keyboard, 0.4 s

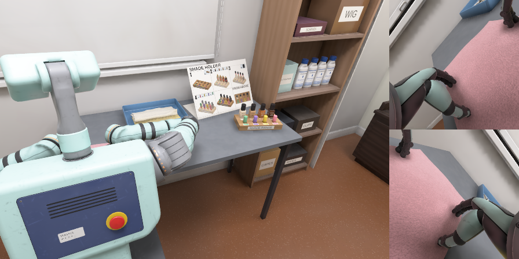R -313 691 780, 0 100 0, -38 0 92, 60, tips 13 3 105, 18 75 105, 4 76 105. L -496 692 711, 0 100 0, 38 0 -92, 60, tips 12 -3 105, 18 -75 106, 3 -76 105. Base. Camera 707, 2 56 83, 100 -4 0

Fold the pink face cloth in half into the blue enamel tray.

R> f2 x25 thumb 0 5 0 index 0 -8 0 middle 0 -5 0 L> f1 x23 thumb 0 -5 0 index 0 7 0 middle 0 5 0
